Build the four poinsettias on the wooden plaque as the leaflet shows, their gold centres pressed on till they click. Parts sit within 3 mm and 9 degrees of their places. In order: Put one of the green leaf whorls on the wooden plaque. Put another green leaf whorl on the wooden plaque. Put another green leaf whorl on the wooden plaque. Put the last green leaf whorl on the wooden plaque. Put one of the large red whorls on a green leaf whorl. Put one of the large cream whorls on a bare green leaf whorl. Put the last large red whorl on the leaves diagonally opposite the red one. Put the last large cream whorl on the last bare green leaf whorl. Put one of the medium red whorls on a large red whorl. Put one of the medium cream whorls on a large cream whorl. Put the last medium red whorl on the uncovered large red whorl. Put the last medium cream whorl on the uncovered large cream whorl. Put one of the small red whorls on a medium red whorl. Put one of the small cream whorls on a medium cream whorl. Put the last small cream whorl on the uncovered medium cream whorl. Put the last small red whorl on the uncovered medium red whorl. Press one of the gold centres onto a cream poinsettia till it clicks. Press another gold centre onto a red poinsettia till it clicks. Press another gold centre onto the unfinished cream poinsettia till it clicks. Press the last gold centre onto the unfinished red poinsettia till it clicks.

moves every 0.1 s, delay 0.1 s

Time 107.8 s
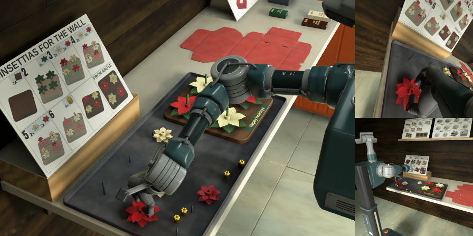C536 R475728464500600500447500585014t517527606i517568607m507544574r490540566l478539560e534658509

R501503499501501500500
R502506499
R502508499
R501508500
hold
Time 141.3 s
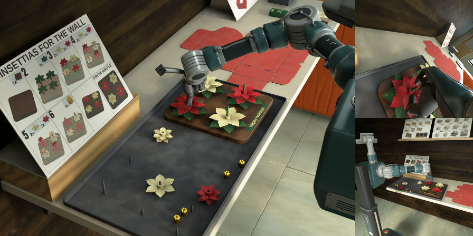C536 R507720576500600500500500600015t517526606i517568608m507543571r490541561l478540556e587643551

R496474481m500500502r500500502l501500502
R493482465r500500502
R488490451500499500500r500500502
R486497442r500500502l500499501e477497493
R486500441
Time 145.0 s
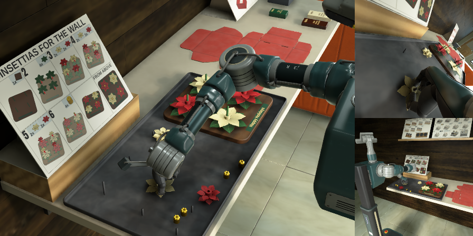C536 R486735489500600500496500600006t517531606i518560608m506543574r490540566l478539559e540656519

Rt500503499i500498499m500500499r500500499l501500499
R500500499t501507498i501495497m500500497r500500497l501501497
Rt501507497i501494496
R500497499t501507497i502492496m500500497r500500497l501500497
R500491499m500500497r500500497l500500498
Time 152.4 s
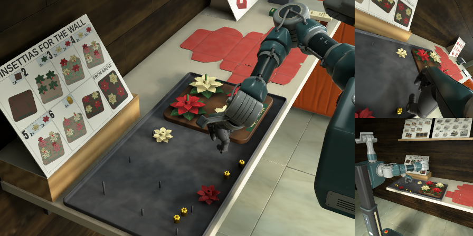C536 R525712504500600500465500594014t517527607i517568608m507543574r490540566l478539559e575640548

R488515450500490500500e456518473
R489520453500491500500e460519472
R492524466500493500500e473518479
R497526480500494500500e486516487
R499520493
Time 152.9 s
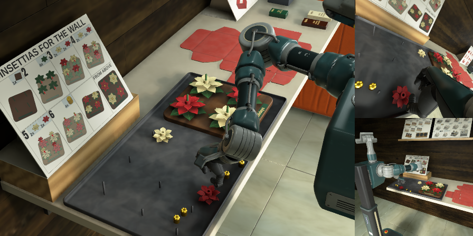C536 R519721481500600500451500587014t517527607i517568608m507543574r490540566l478539559e553649534

R500514498
R500507499
hold
hold
hold
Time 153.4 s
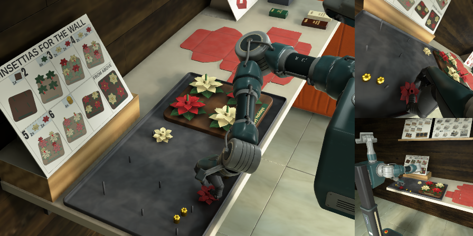C536 R519728479500600500448500586014t517527607i517568608m507543574r490540566l478539559e552653532

R501503499
R502507499
R502510499
R501508499
R500505499
hold
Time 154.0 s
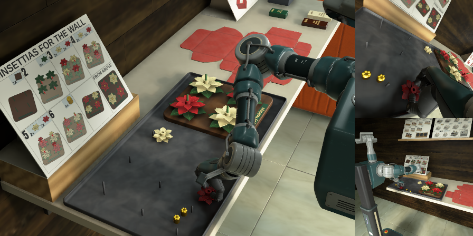C536 R519731479500600500448500586014t517527606i517568607m507543574r490540566l478539559e552655532

Rt500499500
Ri500500501
Rt500499501
R501502498t501502501i500498501
Rt500504501i500496501
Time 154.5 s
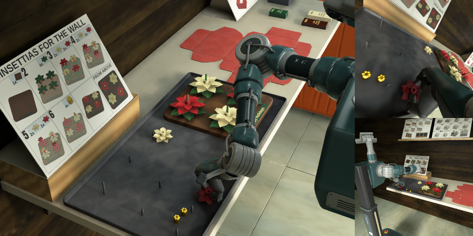C536 R519731479500600500448500586014t517527606i517567607m507543574r490540566l478539559e552655532

Ri500496500
Rt500503500i500495500
Ri500496500
Rt500497500i500496501
Ri500496501
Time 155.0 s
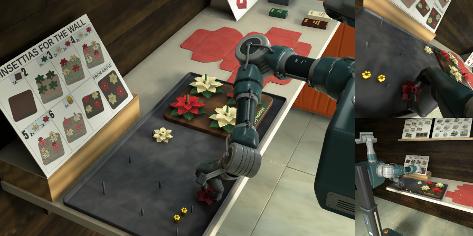C536 R519731479500600500448500586006t517531606i518561607m507543574r490540566l478539559e552655532

Rt501500500i500501500
Rt501505499i500499499m500500498r500500498l501500499
Rt501508498i501496498m500500497r500500497l501500497
Ri501495498m500500497r500500497
R501495499t500507498i501492497m500500497r500500497l501500497
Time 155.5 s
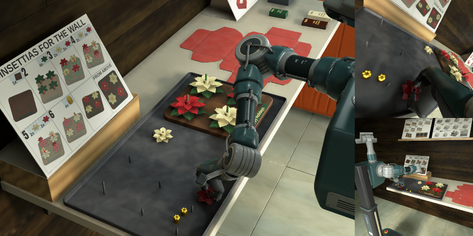C536 R519731479500600500448500586005t518532606i518560607m507543572r490540564l479539558e552656532

R501488499m500500497r500500497
R500476499t500507497m500500497r500500497l500500498e501485504
R500468500m500500497r500500497l500500498e502477507
R499465510
R498468523m500500497r500501498l500501498
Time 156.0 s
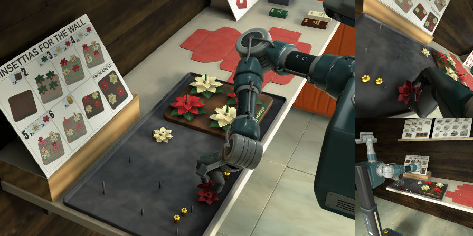C536 R519723479500600500448500585004t518532607i518559608m507544567r490540560l479539554e553650534

R495474539
R494482550
R493488555m500501498r500501499l500501499e551480528
R493492556
R493494555
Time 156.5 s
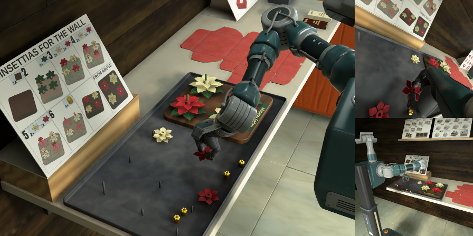C536 R517711500500600500448500585005t518532607i518559608m507544564r490541557l479541552e572639546

R493496556500500500500m500501499r499501499l500501499
R494498556e540497510
R494499556e534496507
R493499556e529499505
R493499556e525500504
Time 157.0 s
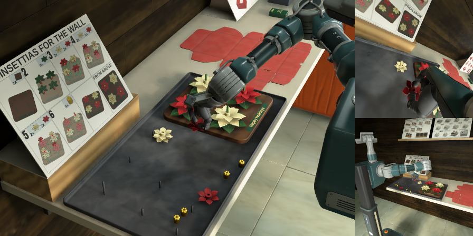C536 R513710530500600500448501585005t518532607i518559608m507545562r490542556l478542551e593636552

R493499556e518500502
R494499556e512499501
R494499556
R493498554
R495500545
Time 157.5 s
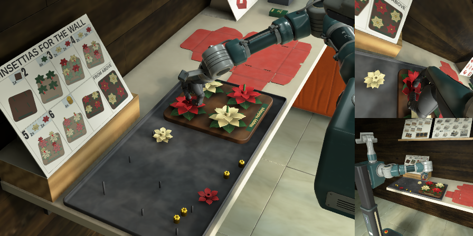C536 R509709560500600500448501585005t518532607i518559608m507545562r490542556l478542551e601635553

R496502534
R498504521
R499505510
R500504503
hold
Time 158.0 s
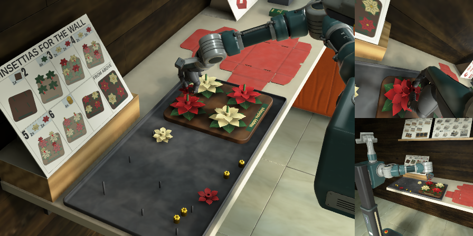C536 R507711577500600500448500585005t518532607i518559608m507545562r490542556l478542551e600637553

hold
hold
R500500498
R499502497500502500500
R499504496500503500500
R500505497
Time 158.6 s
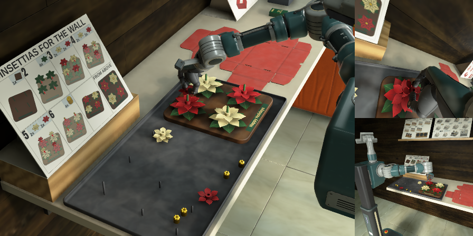C536 R507712577500600500449500586005t518532607i518559608m507545562r490542556l478542551e600638553

R501505498
R501505499
R500504499
hold
hold
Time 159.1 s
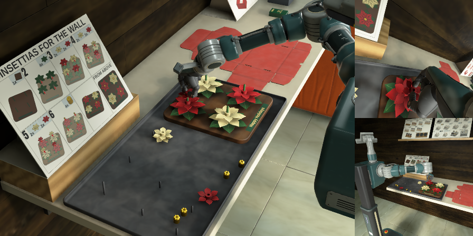C536 R507715576500600500450500587005t518532607i518559608m507545562r490542556l478542551e599639553

hold
R501503498
R501507498t500506496i501494497r500501499
R501510498t500505497i501495498e497502500
R501509498t500504497i501496498r500501500e497501499
R501506499m500500501
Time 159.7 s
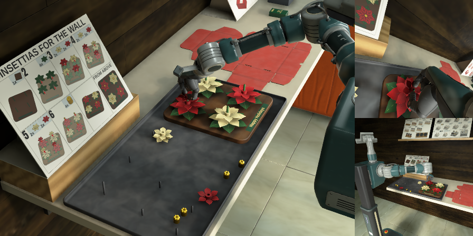C536 R507718576500600500450500587005t518532607i518560608m507545562r490543556l478542551e598639553

R500503499t500503498l500500501
Rm500499501r500500501
Rt499502498i500496498m500499501l501499501
Rm500499501r500499501l501499501
Rm500500501
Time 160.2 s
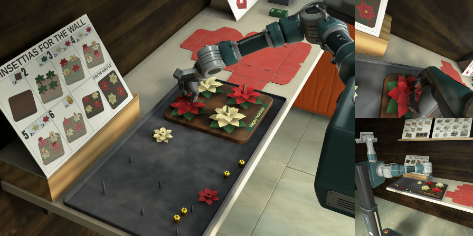C536 R507720576500600500450500587005t517533606i518560608m507545564r490543557l478542552e597640553

Rt500502499m500500501r500500501
Rt500501499i501497499
Ri500499500
R501500499500501500500t500499500i500501500m500500499r500500499
Rt500498500
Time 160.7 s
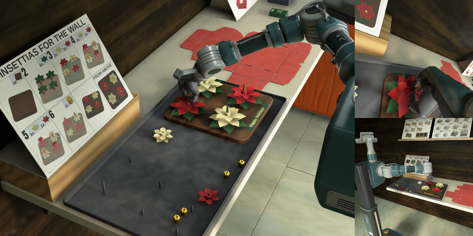C536 R507720576500600500450500587005t517533606i518560608m507544565r490542558l478541552e597640553

Rt500497501i500502500
R500498498t500497500i500503500
R500496498t500495500i499507500m500500502r500499501l500500501
R500493498i499507500m500499505r500500502l500500503
R501491499i499503500m500499507r500499506l500499503
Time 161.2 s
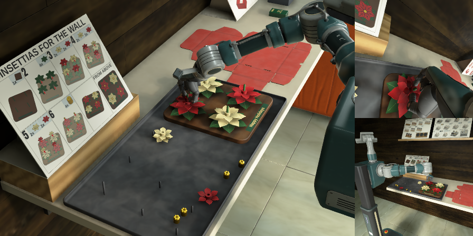C536 R507720576500600500451500587011t517528606i518565608m507544564r490542558l478541552e597640553

R501487499500497500500m500500506l500500503
R500484497500493500500m500500505r500499504l500500502
R494482488500490500500r500499503
R487484478500488500500r500500502l500500502
R480491466500486500500r500500502e489493498
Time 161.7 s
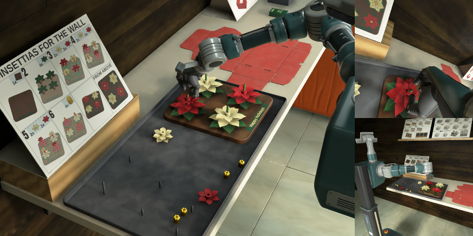C536 R506713575500600500444500583015t517526606i517568608m507543573r490540564l478541557e600638553

R475498457501486500500r500500501
R472503454501486500500l501498502
R473508455500486500500
R475518458500486500500l501499501
R478525463500487500500
